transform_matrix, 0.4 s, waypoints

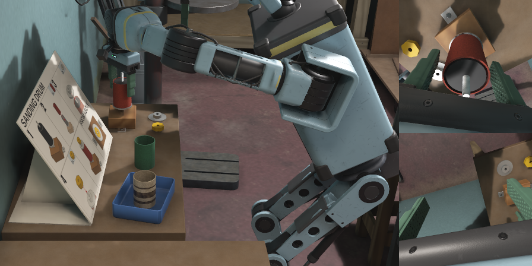R 401 -161 284, 0 0 -100, 0 100 0, 110. L 576 6 113, -1 -1 -100, 72 -70 0, 70. Camera 365 1787 929, -1 -88 -47, -100 -1 4
right matrix: -1.000 0.000 -0.001 0.401 0.000 1.000 -0.001 -0.161 0.001 -0.001 -1.000 0.284; gripper: 0.110
left matrix: 0.699 0.715 -0.010 0.576 0.715 -0.699 -0.010 0.006 -0.014 0.000 -1.000 0.113; gripper: 0.070

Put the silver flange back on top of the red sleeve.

right matrix: -1.000 0.000 0.000 0.401 0.000 1.000 0.000 -0.161 0.000 0.000 -1.000 0.284
left matrix: 0.699 0.715 -0.009 0.576 0.715 -0.699 -0.013 0.005 -0.015 0.003 -1.000 0.130
